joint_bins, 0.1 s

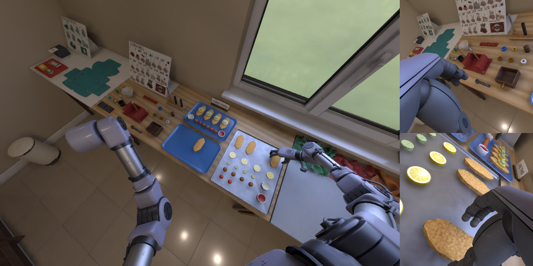R joints -20 56 60 116 -45 -88, 252 -620 38, 0 0 -100, 88 48 0, 65, tips 15 6 125, 24 86 125, 5 86 125, -11 40 66, -27 37 59. L joints 37 -18 97 -18 -96 -2, 608 165 390, 0 0 -100, -100 0 0, 96, tips 15 12 123, 26 -105 124, 5 -106 125, -16 -106 122, -40 -102 103. Torso joints 758. Base. Camera 219 -28 913, 44 -20 -88, -42 -91 0

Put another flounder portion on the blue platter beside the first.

132 125 123 126 126 125 152 128 128 128 128 127 128 128 127 128 128 128 128 128 128 128 128 128 128 128 128 128 255 128 128 128 128 128 128 128 128 128 128 128 128 128 128 128 128 128 128 128
